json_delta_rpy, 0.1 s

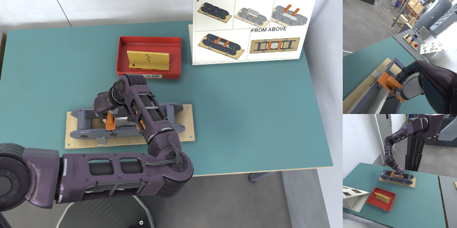R 194 -388 134, 0 0 -100, 63 78 0, 11, tips 13 27 104, 20 50 105, 6 50 105, -8 35 47, -18 35 43. Base. Camera -172 -326 1006, 25 -23 -94, -68 -73 -1

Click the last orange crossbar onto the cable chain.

{"arm": {"position": {"x": 0.2, "y": 1.7, "z": -2.4}, "grip": 0.00}}
